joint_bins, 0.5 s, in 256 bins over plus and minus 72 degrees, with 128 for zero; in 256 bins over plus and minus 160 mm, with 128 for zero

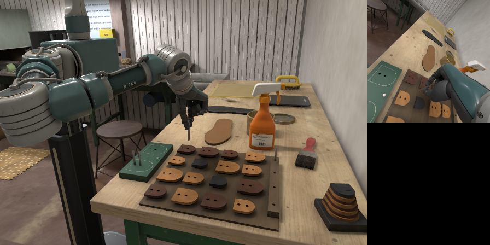R joints 82 47 -74 111 103 -68 -27, 456 -26 1028, 1 -1 -100, 3 100 -1, 0, tips 15 39 124, 16 58 125, 7 44 73, -10 40 65, -21 39 58. Torso joints 694. Camera 781 -703 1314, -42 84 -35, 90 44 -3

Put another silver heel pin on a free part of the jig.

125 140 127 163 127 134 138 0 128 128 128 128 128 128 128 128 128 128 128 128 128 128 128 129
